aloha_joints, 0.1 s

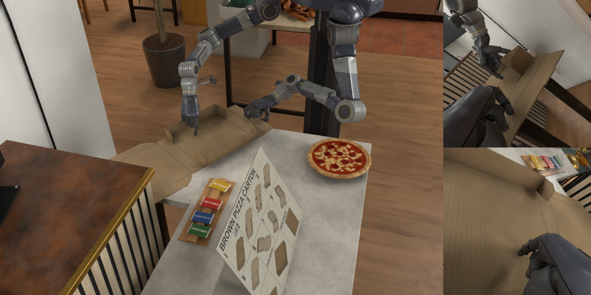R joints 31 65 -80 66 72 -61 -25, 588 -124 24, -5 -15 -99, 58 80 -15, 62, tips 13 -7 123, 17 97 126, 6 44 74, -10 40 66, -21 39 59. L joints 52 35 -136 113 -35 -70 69, 353 -4 -9, 41 1 -91, -80 48 -36, 29, tips 16 -16 107, 16 -77 107, 6 -43 74, -10 -40 66, -22 -39 60. Torso joints 519. Base. Camera 1433 1200 1121, -47 -63 -62, -78 63 -5
[0.906, 0.614, -2.381, 1.973, -0.613, -1.229, 1.198, 0.30, 0.016, -0.016, 0.107, 0.016, -0.077, 0.107, 0.006, -0.043, 0.074, -0.010, -0.040, 0.066, -0.022, -0.039, 0.060, 0.548, 1.130, -1.397, 1.144, 1.260, -1.066, -0.438, 0.65, 0.013, -0.007, 0.123, 0.017, 0.097, 0.126, 0.006, 0.044, 0.074, -0.010, 0.040, 0.066, -0.021, 0.039, 0.059, 0.519, 0.000, 0.000, 0.000]

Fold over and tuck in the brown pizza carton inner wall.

[0.898, 0.617, -2.336, 1.962, -0.579, -1.203, 1.172, 0.30, 0.016, -0.016, 0.107, 0.016, -0.077, 0.107, 0.007, -0.043, 0.074, -0.010, -0.040, 0.066, -0.021, -0.039, 0.060, 0.536, 1.129, -1.413, 1.138, 1.241, -1.071, -0.408, 0.49, 0.018, -0.006, 0.123, 0.016, 0.089, 0.128, 0.006, 0.044, 0.074, -0.010, 0.040, 0.066, -0.021, 0.039, 0.059, 0.519, 0.000, 0.000, 0.000]
